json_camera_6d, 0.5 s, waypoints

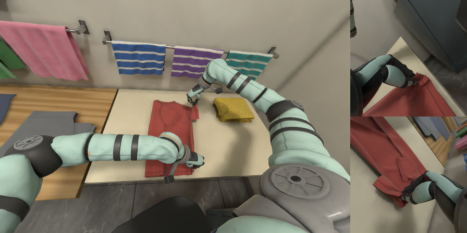R 101 -68 628, 14 60 79, -99 14 7, 0, tips 12 33 105, 18 41 105, 3 39 105. L 75 203 478, 1 61 79, -100 6 -4, 0, tips 14 -29 106, 19 -42 105, 7 -41 107. Base. Head -26 39. Camera 1266, 10 -62 -78
{"right": {"position": [0.101, -0.068, 0.628], "rotation": [0.071, 0.788, -0.612, -0.987, 0.143, 0.070], "gripper": 0.000, "thumb": [0.012, 0.033, 0.105], "index": [0.018, 0.041, 0.105], "middle": [0.003, 0.039, 0.105]}, "left": {"position": [0.075, 0.203, 0.478], "rotation": [0.070, 0.790, -0.609, -0.998, 0.060, -0.036], "gripper": 0.000, "thumb": [0.014, -0.029, 0.106], "index": [0.019, -0.042, 0.105], "middle": [0.007, -0.041, 0.107]}, "base": [0.000, 0.000, 0.000], "head": [-0.449, 0.681]}

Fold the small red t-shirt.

{"right": {"position": [0.061, -0.078, 0.609], "rotation": [0.071, 0.786, -0.614, -0.967, 0.205, 0.150], "gripper": 0.000, "thumb": [0.017, 0.066, 0.086], "index": [0.015, 0.019, 0.092], "middle": [0.005, 0.028, 0.099]}, "left": {"position": [0.059, 0.198, 0.471], "rotation": [0.071, 0.788, -0.611, -0.990, 0.132, 0.056], "gripper": 0.000, "thumb": [0.015, -0.050, 0.098], "index": [0.016, -0.028, 0.100], "middle": [0.005, -0.032, 0.102]}, "base": [0.000, 0.000, 0.000], "head": [-0.448, 0.681]}
